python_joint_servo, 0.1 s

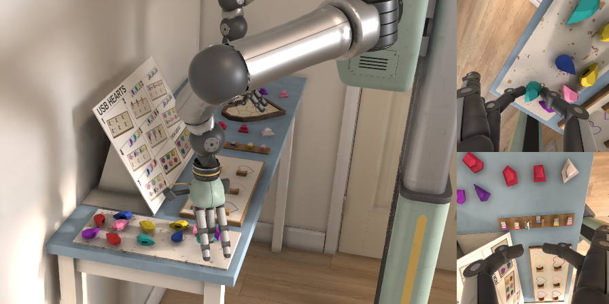R joints 85 56 -105 116 -73 -11 -31, 431 -274 934, 0 0 -100, -100 0 0, 27, tips 0 -23 128, 23 101 131, 0 22 130, -23 101 131. L joints 81 53 -121 118 -61 -22 -88, 361 284 845, -2 5 -100, 52 -85 -6, 21, tips 0 20 144, 23 -89 140, 0 -19 146, -23 -89 140. Torso joints 840. Base. Camera 77 1500 1669, 17 -88 -44, -97 -22 5
right.servo_j([1.487, 0.972, -1.839, 2.028, -1.282, -0.190, -0.538])
right.gripper.move(0.027)
right.move_thumb(0.000, -0.023, 0.128)
right.move_index(0.023, 0.101, 0.131)
right.move_middle(0.000, 0.022, 0.130)
right.move_ring(-0.023, 0.101, 0.131)
left.servo_j([1.420, 0.933, -2.118, 2.058, -1.058, -0.386, -1.527])
left.gripper.move(0.021)
left.move_thumb(0.000, 0.020, 0.144)
left.move_index(0.023, -0.089, 0.140)
left.move_middle(0.000, -0.019, 0.146)
left.move_ring(-0.023, -0.089, 0.140)
torso.move(0.840)
base.move(0.000, 0.000, 0.000)

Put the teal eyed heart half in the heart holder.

right.servo_j([1.488, 0.972, -1.839, 2.027, -1.283, -0.188, -0.539])
right.move_thumb(0.000, -0.024, 0.128)
right.move_index(0.023, 0.103, 0.129)
right.move_ring(-0.023, 0.103, 0.129)
left.servo_j([1.454, 0.878, -2.093, 2.087, -1.118, -0.352, -1.413])
left.gripper.move(0.006)
left.move_thumb(0.000, 0.012, 0.141)
left.move_index(0.023, -0.086, 0.142)
left.move_middle(0.000, -0.004, 0.141)
left.move_ring(-0.023, -0.086, 0.142)
torso.move(0.839)
